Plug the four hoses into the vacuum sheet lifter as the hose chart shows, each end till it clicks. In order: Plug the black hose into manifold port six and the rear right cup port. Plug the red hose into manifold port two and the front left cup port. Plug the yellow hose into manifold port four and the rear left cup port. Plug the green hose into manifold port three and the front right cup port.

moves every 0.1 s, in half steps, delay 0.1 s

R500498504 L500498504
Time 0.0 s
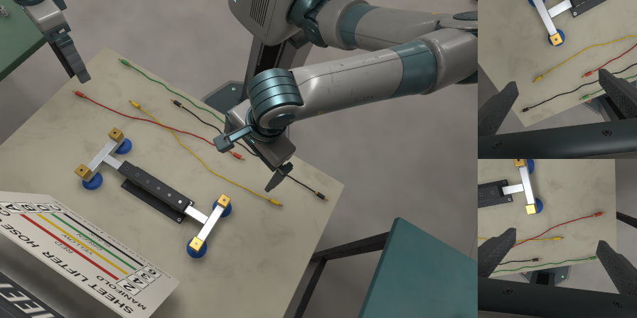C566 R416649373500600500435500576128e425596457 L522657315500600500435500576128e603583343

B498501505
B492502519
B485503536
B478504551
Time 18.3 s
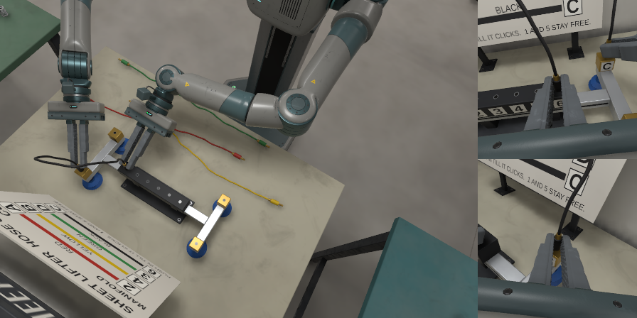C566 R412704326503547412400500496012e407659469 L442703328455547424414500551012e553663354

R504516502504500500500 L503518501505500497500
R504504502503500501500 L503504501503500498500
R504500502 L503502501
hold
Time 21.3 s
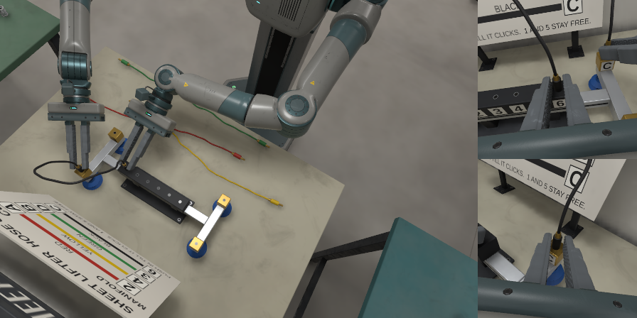C566 R412704326503548412400500496019e407659470 L442703328455548425414500551018e553662354

R503472550501500502500 L527474540501502497500
R503458573504498502500 L541462559501504494500
R505452588512492509500 L553452571505510485500e523460484
R510450592527484516500 L564452569507522470500e529438478
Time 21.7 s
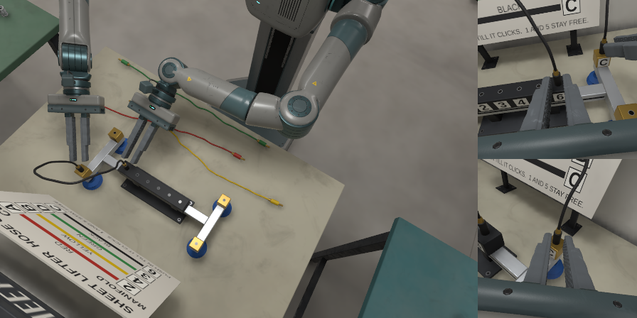C566 R411700334503549413400499496019e403656479 L446699335455549426415501552018e556659352

R515458589539476525509e493420530 L567460559512532455510e535424476
R516472587547472530500 L572474547515538444500
R514482588549470531500 L573484537517540440500
R509494591551470530500 L577496530517540440500
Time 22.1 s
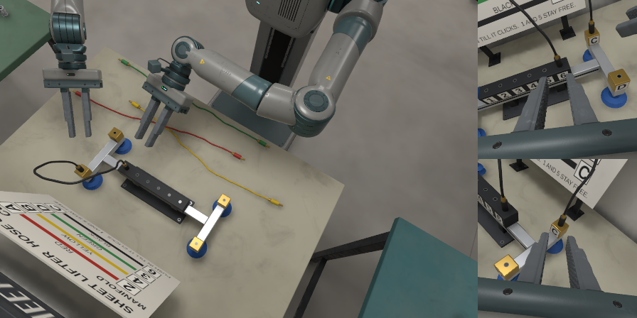C566 R412694347505563423402489485028e402646484 L455693344456562435425515565028e561650349

R505504596552468531500 L580504526517540440500
R501510596552468531500 L582510522517540440500
R501516596552470531500e509456480 L584514518517542440500
R498518595552470531500e511454479 L588518516517542440500
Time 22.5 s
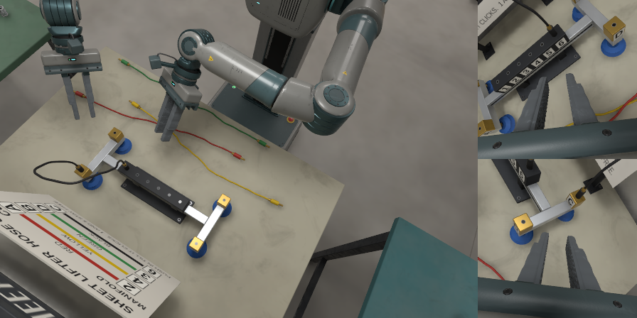C566 R412694364502585447410478461028e403636485 L469694349470583452454531583028e568640346

R495520595553470533500 L588522516517542440500
R491524592553470533500 L588526516517540440500
R487528586553470533500 L588528516517540440500
R483532579552470531500 L588532516517540440500
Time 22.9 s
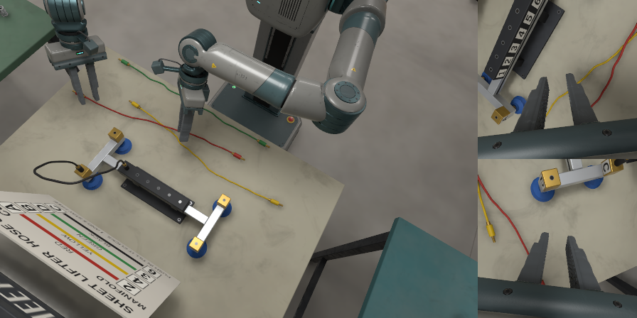C566 R411698379492596473423477440028e405630482 L484698351490594466487533594028e570637346

R480540571552470531500 L589540518515540441500e484490508
R474546561551470532500 L588548516515542441500e477482512
R470554551552470534500 L586554517515542441500e471468518
R465560543552472534500 L586562517515540441500e460474522
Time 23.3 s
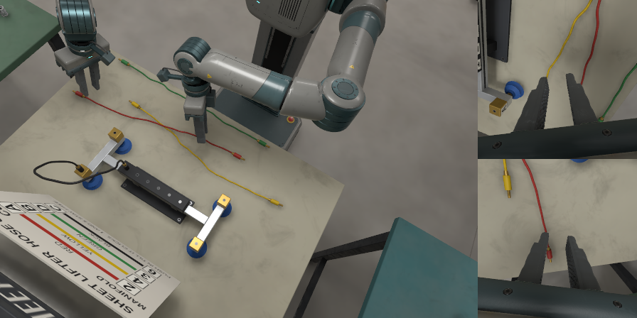C566 R407705391476597498439484422028e407628474 L498705354516595474520523595028e568634347

R464560534548474532500 L579560517515536444500e456478525
R467552527540478527500 L569552513513532452500e457494522
R477538519530482519500 L551538511509524466500e467494518
R488520512 L533522508506514480500e476490515
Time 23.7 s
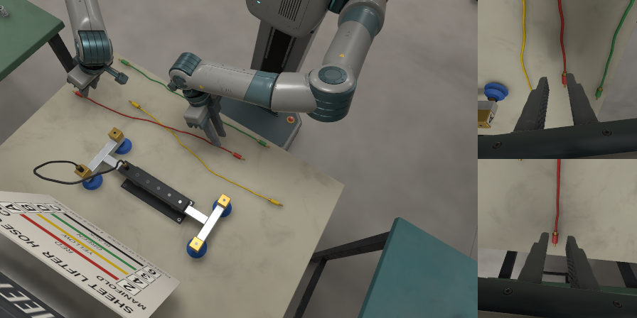C566 R401715396459589518453497412028e411631463 L510715357539589476544505590028e562631351

R497508507509494506500 Le486486511
R502500503502498503500 L508500502501502497500
hold
hold
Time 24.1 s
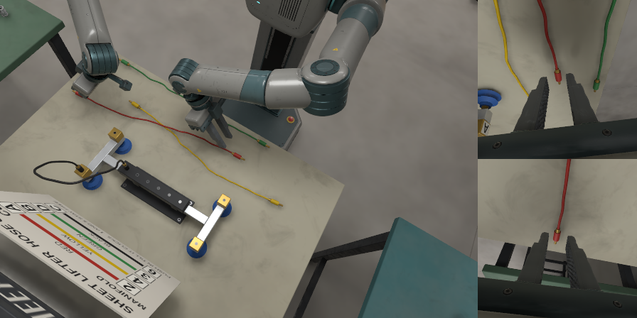C566 R399717397455587522456500410028e411631461 L513717357544587476548500588028e560628352

hold
R503498501
R503498501
R504498500
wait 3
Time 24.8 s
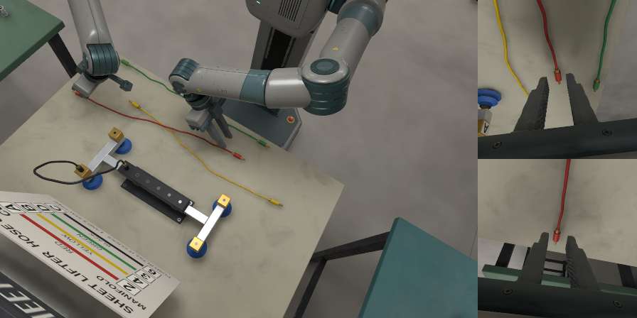C566 R400717397455587522456500410028e412631461 L513717357544587476548500588028e560628352

R494508506 L511510495
R481520512 L523524488
R465538519 L540540480
R455548523 L548552475
R455552523e490530511 L546556476
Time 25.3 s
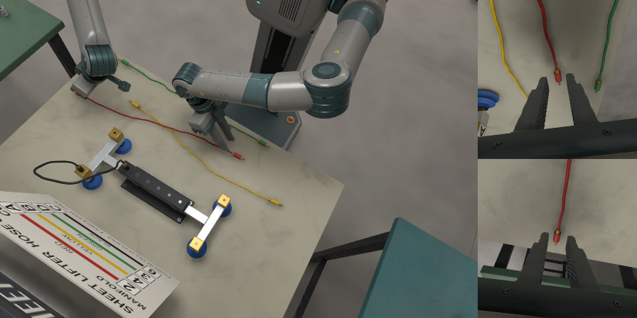C566 R397721398455587522456500410028e411633463 L515720356544586476548500588028e562630351

R465550519 L538552481
R478538514 L526542489
R491528508 L515530493
R496516505
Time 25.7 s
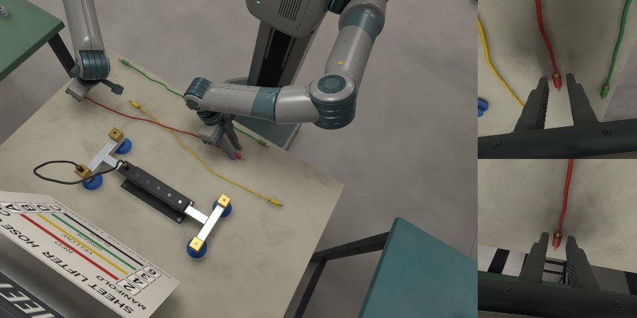C566 R390730402455587522456500410028e409638465 L522730352544587476548500588028e567636347

hold
hold
R500500500500500500472 L504502500500500500472
hold
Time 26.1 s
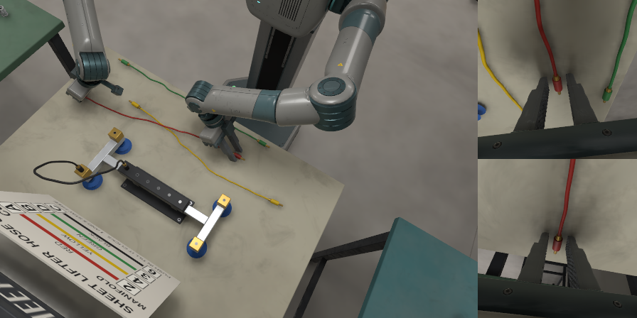C566 R389731402455587522456500410028e409639465 L522731352544587476548500588028e567637347

hold
hold
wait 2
R504476500 L500476500
R511448495499502498500 L497448499499500503500
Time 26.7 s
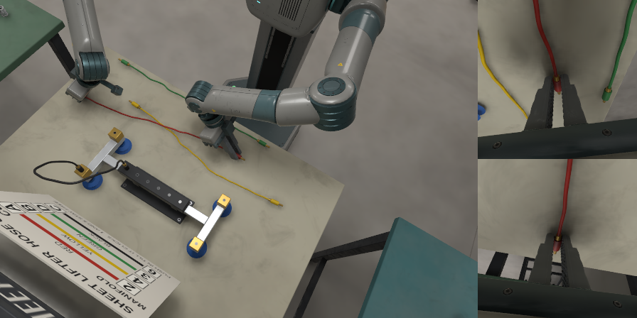C566 R389731402455587522456500410012e409639465 L523731352544586476548500588013e567637347

R525412487491506496500 L495410489499494510500e529440498
R538390479482512490500 L501386478498488520500e559424492
R548382471474516485500 L506376461497482530500e586422487
R552386463469520479500 L510374452497480537500e605430484
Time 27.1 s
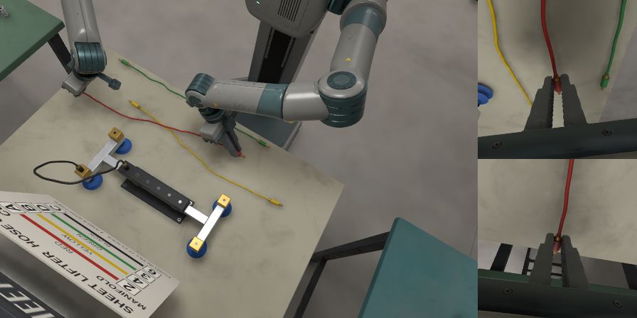C566 R392720400458589519454497411012e408633467 L522720350541588476546503589012e572629347

R554392457466522479500 L512380443496478540500e614440486
R556400454463524478500 L510386440496476543500e611450490
R556410454463524478500 L506398442496476543500
R556422454463524478500 L505410443496476543500
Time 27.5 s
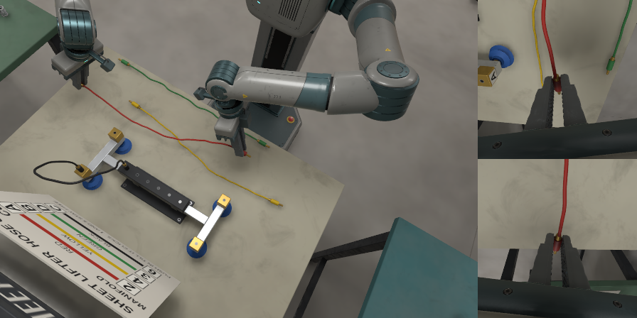C566 R402700392471596504441485421012e408625474 L523697340520596478530515594012e595615344

R557436451463522478500e499484517 L502426442496476543500
R557450451463522478500 L498438443496478543500
R557462448462522476500 L498452443495478541500
R559472447462524476500 L494460445495478541500
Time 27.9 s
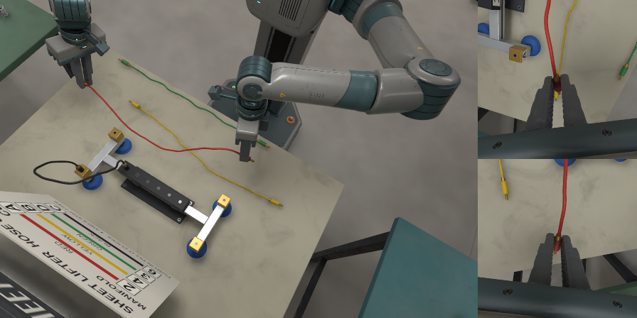C566 R410691385482598488430479432012e407623477 L523686331502597478515522597013e607614344

R558480445460524478500 L492470446495478541500
R556486446461524479500 L490476445496478543500
R554488443461522479500 L487480445497478542500e557526498
R555490440462522476500e493524504 L484482444497478542500
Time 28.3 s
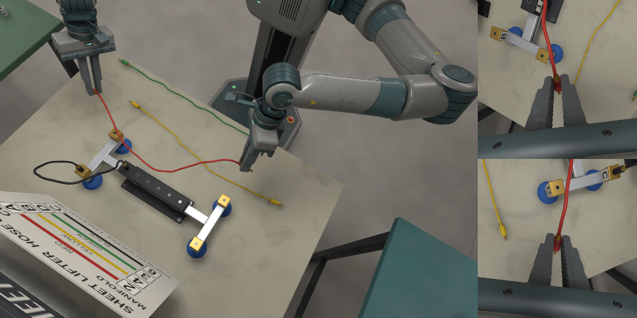C566 R419687376491595469419475448012e406625480 L522681322482595474496526597012e619617343

R553492437462522476500e494526501 L479484443496476543500
R551494433462522476500e496528493 L473490441496476543500
R548498426461522479500e498532485 L461496442496476543500
R550502417461522479500e501536471 L454502441496478543500
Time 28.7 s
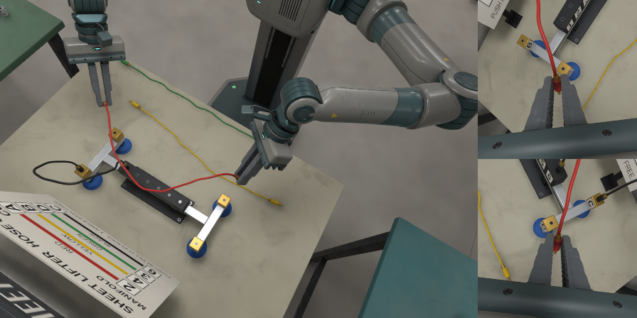C566 R428686365497587450409477464012e405629480 L518678312464588469477524594012e627621343

R564506409464522480500e507538451 L455508450495478541500
R581508403467520481500e514536435 L464514461495480538500
R601506405472516485500e525532414 L480518482495482534500
R611506410477512489500e530530408 L493518497496486528500
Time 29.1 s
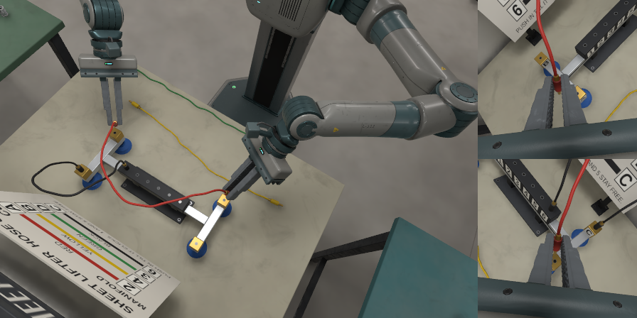C566 R437687350500575434403483481012e406634474 L511680303450577461460519590012e630628342

R617504416479510489500e538532401 L503518508496488524500
R617502419480510491500e546532396 L506520513497490521500
R618504420482510490500 L506520513498490520500
R614504418482510490500 L506522513498488520500
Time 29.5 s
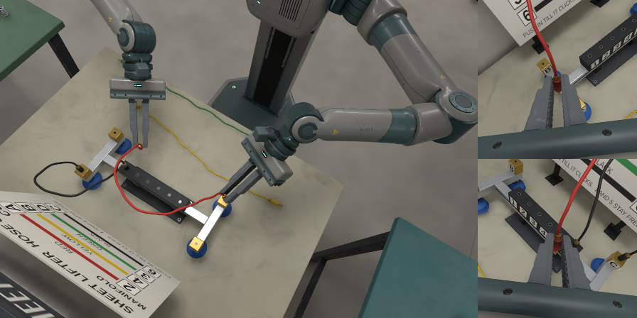C566 R456688335500567425401487489012e412639458 L510683302442568455451515586012e634635342

R600508410479512489500 L507522515498488523500
R578510402477514489500e563560407 L506528517497486525500
R538518406475514487500 L506536517498486527500
R506522419477512489500 L502540518496486528500
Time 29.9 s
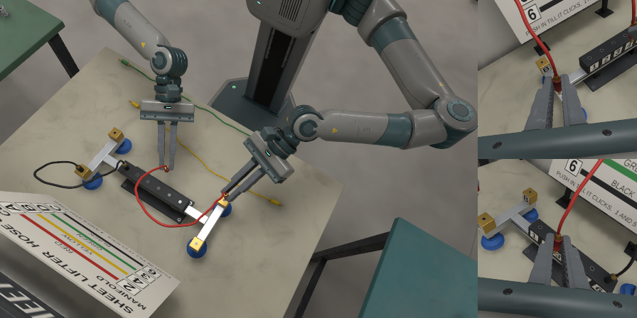C566 R473690320498559419400493497012e422647442 L511687304438560450443509582012e638642342

R487522449482510490500 L501538516499488524500
R487518475486508492500 L497532514497490518500e498550501
R492510495 L497518511
R497504502 L498510508499498506500
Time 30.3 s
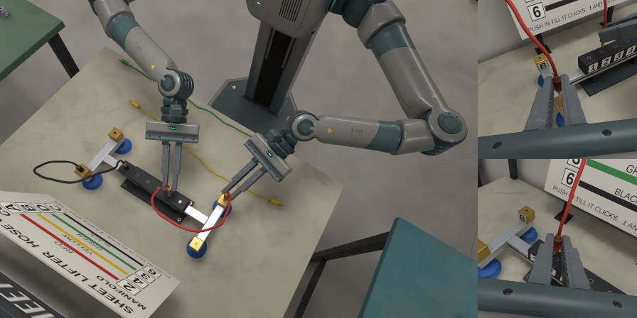C566 R474694309496550413400499504012e426656436 L512694306434550444436501577012e641653342

L499502506
hold
hold
hold
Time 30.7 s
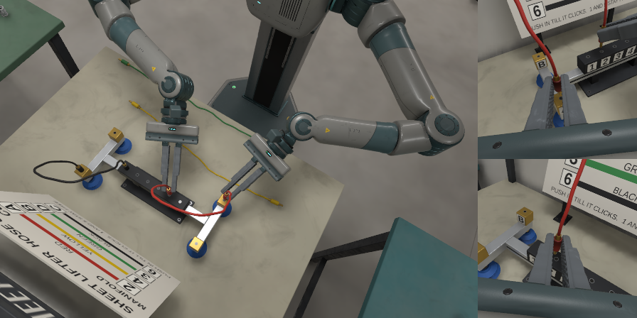C566 R474695309496548412400500505012e426658436 L511696307433548443436500576012e641655342

hold
R498496504 L498496504
R497496507 L496498505
hold
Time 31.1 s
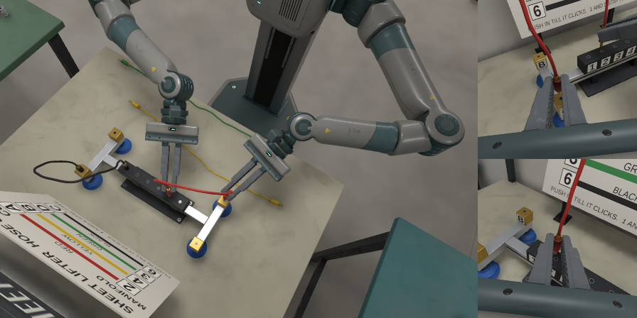C566 R474695309496548412400500505012e426658437 L511696307433548444436500576012e641655342

hold
R498498504
hold
hold
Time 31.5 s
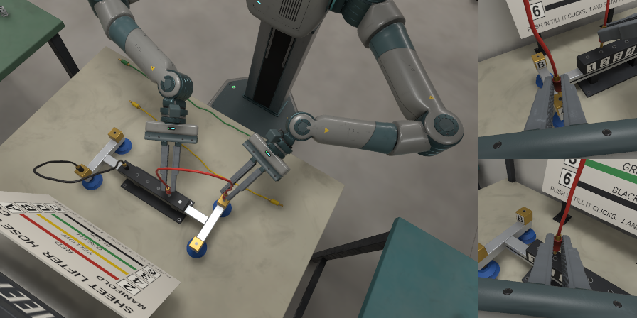C566 R474694309496548412400500505012e426658437 L511696307433548443436500576012e641655342

hold
hold
hold
hold
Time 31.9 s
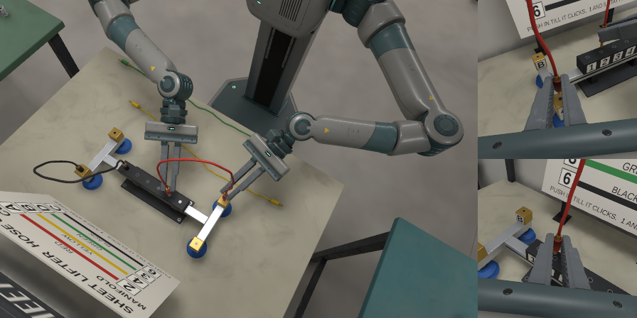C566 R473695309496548412400500505012e426658437 L511696307433548444436500576012e641655342

hold
hold
hold
hold
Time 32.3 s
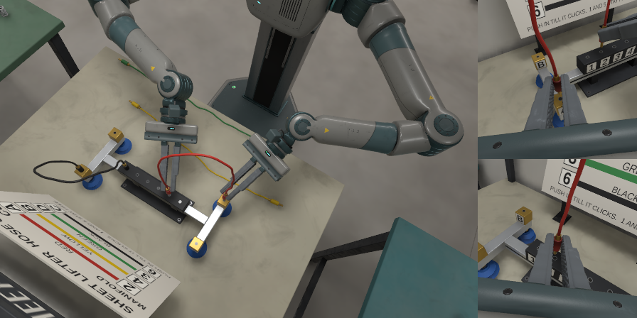C566 R473695309496548413400500505012e426658437 L511696307433548444436500576012e641655342

hold
R499502503 L500502504
R498508504 L500506504
R498514504 L500514504
R498518504 L500518504
R498520504 L499520503
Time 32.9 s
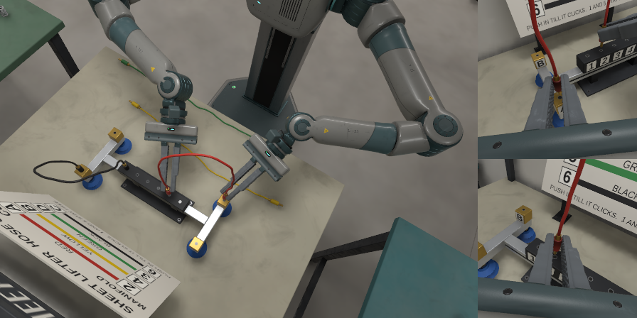C566 R473696309496548413400500505012e426659437 L511697307433548444436500576012e641656342

R499522503 L499520503
R499522503 L499522503
R499524503 L499524503501500497500
R499532503503500501500 L499530503502500496500
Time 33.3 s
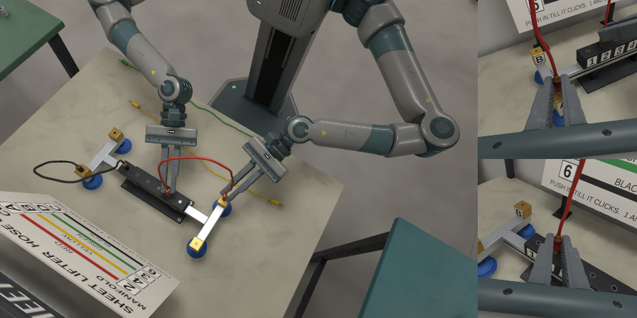C566 R473699309496548412400500505012e426663437 L511701307433548443435500576012e641659343

R499538503506500499500 L499536503504500495500
R499536503 L499536503
R499538503e508502490 L499538503506500494500
R499538503509500499500e504498495 L499540503
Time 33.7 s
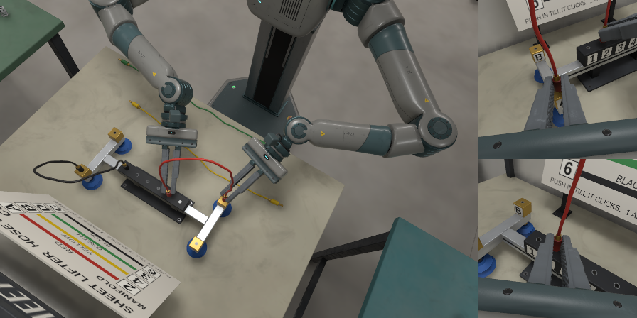C566 R473702309496547412400500505012e426665437 L511702307433547442435501576012e640661343

hold
R501516502506500499500 L499526503507500496500
R501504502503500501500 L499510503505500497500
R499500503 L500498504502500499500
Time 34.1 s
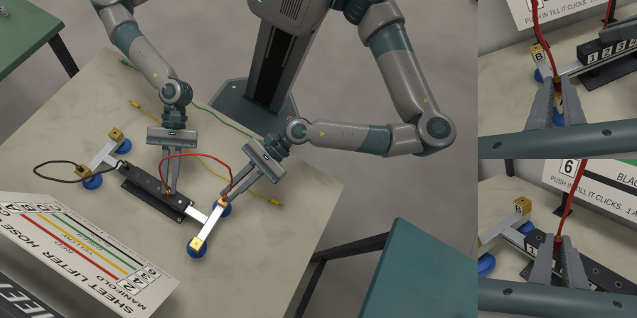C566 R473702309496547412400500505012e426664437 L511704307433548443435501576013e640661343

L500498504
R499500503502500499500
hold
hold
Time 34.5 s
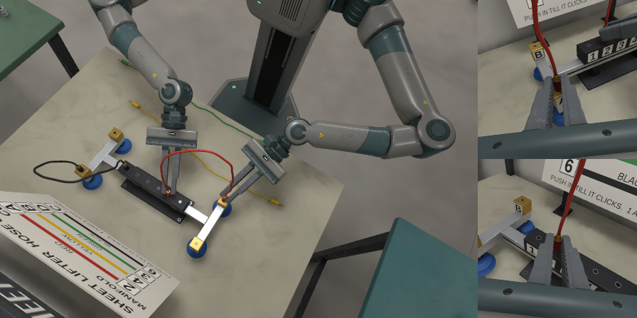C566 R473702309496548412400500505012e426664437 L511704307433548443435501576012e640661343

hold
hold
hold
hold
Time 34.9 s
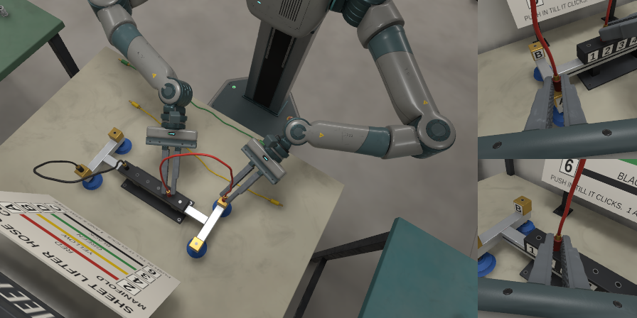C566 R473702309496548412400500505012e426664438 L511704307434548443435501576012e640661343

hold
hold
hold
hold
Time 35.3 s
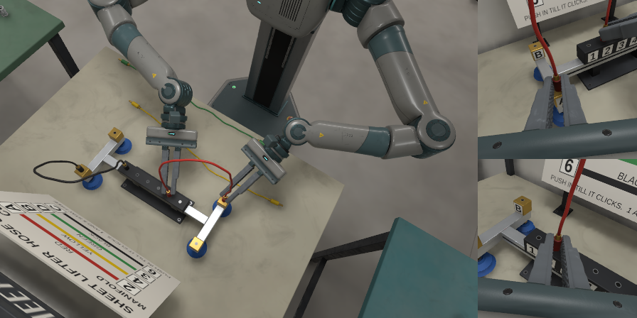C566 R473702309496548412400500505012e426664438 L511704307434548443435501576012e640661343

hold
hold
R499500503500500500510 L500498504500500500510
R499500503500500500506 L500498504500500500506
